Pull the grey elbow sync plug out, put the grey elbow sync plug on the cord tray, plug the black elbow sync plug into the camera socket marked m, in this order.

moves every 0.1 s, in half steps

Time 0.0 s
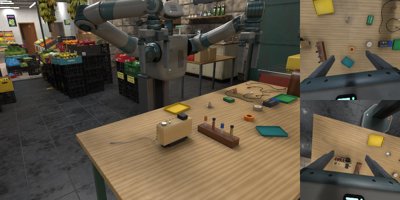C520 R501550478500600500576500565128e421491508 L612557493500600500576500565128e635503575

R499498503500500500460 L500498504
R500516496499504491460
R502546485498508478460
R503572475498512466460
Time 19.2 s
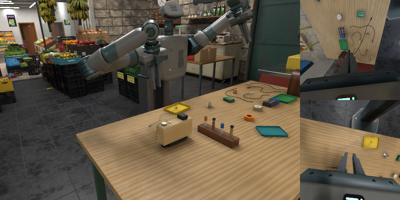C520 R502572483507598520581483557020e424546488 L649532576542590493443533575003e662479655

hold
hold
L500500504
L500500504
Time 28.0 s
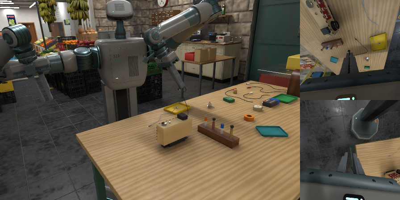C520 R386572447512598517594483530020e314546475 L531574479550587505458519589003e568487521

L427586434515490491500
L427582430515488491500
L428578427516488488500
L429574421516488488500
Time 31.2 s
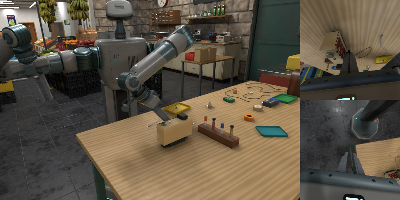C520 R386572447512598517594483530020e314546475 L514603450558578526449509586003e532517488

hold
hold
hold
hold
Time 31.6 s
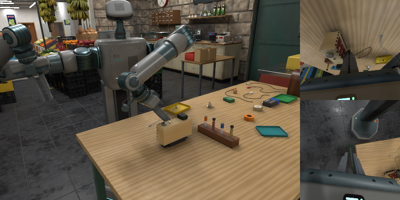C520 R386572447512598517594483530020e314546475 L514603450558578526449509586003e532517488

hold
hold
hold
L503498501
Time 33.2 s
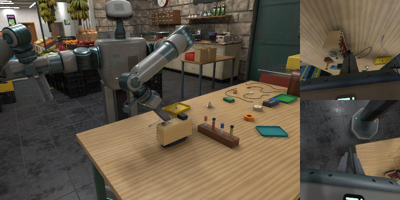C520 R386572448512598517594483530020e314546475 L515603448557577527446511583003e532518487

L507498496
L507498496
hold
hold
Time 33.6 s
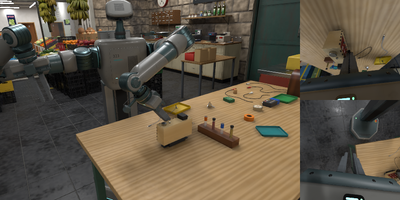C520 R386572448512598517594483530020e314546475 L515603448557577527446511583003e531518487

L509498495
hold
hold
L507498496496500498510
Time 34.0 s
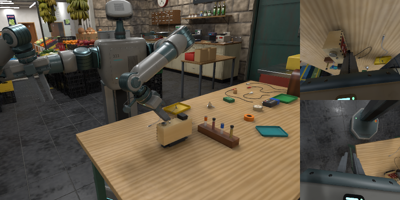C520 R386572448512598517594483530020e314546475 L515603448557577528445510583004e531518487

L505498497496500498507
L509498495
L507498496
L503496498
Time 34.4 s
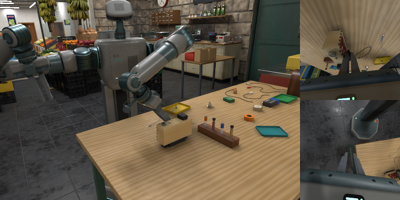C520 R386572447512598517594483530020e314546475 L515603449557577528445511583008e531518487

L503492498
L497484495
L491476494
L483476499501500502500
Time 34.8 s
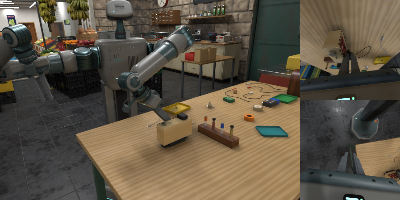C520 R387572447512598517594483530020e314546475 L515602449557577528445511583009e531518487

L475482506506500506492
L470498511511498510500
L469514514513498511500
L479522512511498510500
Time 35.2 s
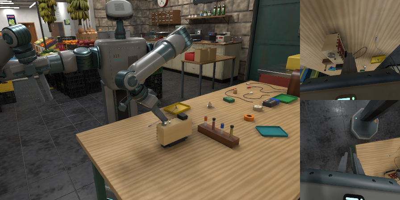C520 R386572447512598517594483530020e314546475 L510601449553578533444503583000e529519487

L490524511
L503522510
L510520505
L510514505
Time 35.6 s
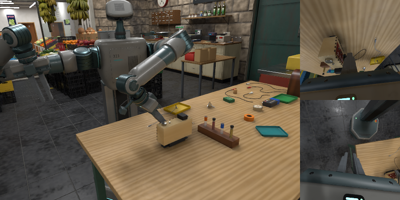C520 R386572447512598517594483530020e314546475 L510605450551579534444501583000e529522486

hold
L502502503
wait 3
L501498502
L503498501
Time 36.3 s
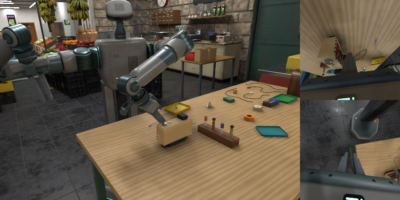C520 R386572447512598517594483530020e314546475 L510606450551579534444501583000e530523486

L505498497
L507498496
L508498493
L508498493
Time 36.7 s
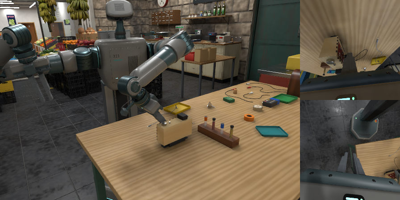C520 R386572447512598517594483530020e314546475 L511606449551579535444500583000e530523486

L508498493
L508498493500500500500
hold
hold
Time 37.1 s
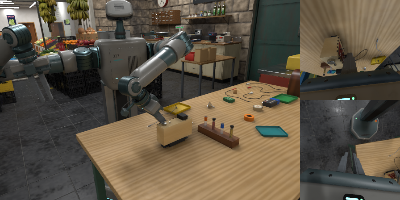C520 R386572448512598516594483530020e314546475 L511606449551578536443499582000e529524486

hold
hold
L482476501
L459450509497500499540
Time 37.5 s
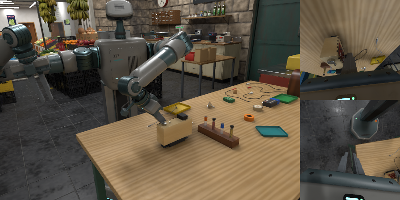C520 R386572447512598517594483530020e314546475 L510605449551578536443499582000e529524486

L447420516e455434506
L450402526e459420513
L471394536e478410522
L489392547e492400533
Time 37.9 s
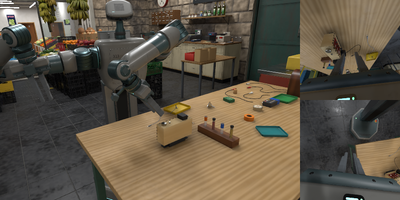C520 R386572447512598517594483530020e314546475 L503589453551579535444500583040e524511488

L503392555e503398540
L505398555
L503426543
L501458525
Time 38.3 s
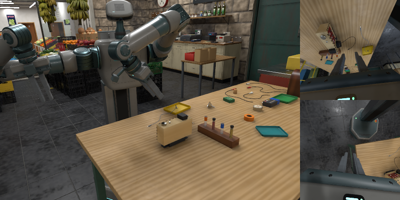C520 R386572448512598517594483530020e314546475 L503575460551579534444501583040e526496495

hold
hold
hold
hold
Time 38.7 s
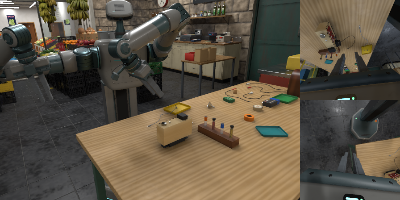C520 R386572447512598517594483530020e314546475 L503574461551579535443500582040e526495495

hold
hold
hold
hold
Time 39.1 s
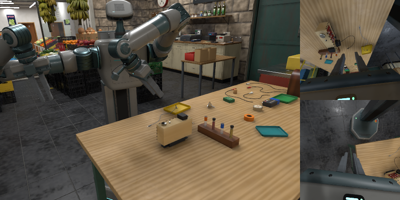C520 R386572447512598517594483530020e314546475 L503574461551579535443500582040e526495495

hold
hold
hold
hold
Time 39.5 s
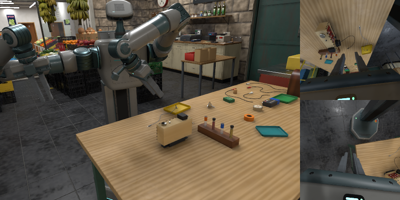C520 R386572447512598517594483530020e314546475 L503574461551579535443500582040e526495495

done
